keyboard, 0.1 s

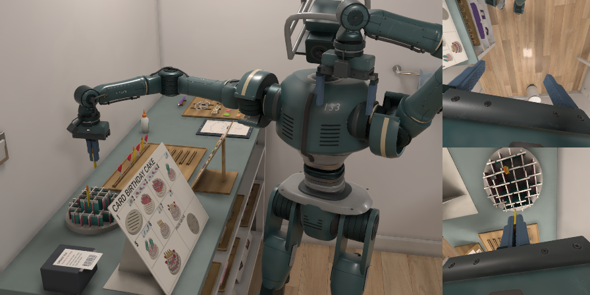R -420 790 1658, 1 100 1, -98 1 21, 3. L 283 461 1241, 0 100 0, 85 0 -53, 110. Base. Camera 1001, 0 42 91, 100 1 0

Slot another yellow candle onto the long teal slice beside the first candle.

R> a2 f14 s12 x3
